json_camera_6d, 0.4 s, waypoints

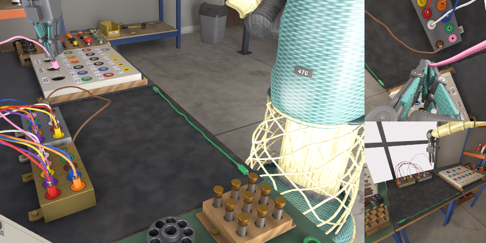R -362 -203 905, 2 82 57, -97 -13 21, 3. Base. Camera 531, 0 -86 -51
{"arm": {"position": [-0.362, -0.203, 0.905], "rotation": [-0.245, 0.557, -0.793, -0.969, -0.127, 0.210], "gripper": 0.003}, "base": [0.000, 0.000, 0.000]}

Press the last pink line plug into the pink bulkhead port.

{"arm": {"position": [-0.430, -0.190, 0.900], "rotation": [-0.117, 0.256, -0.959, -0.992, -0.070, 0.103], "gripper": 0.000}, "base": [0.000, 0.000, 0.000]}
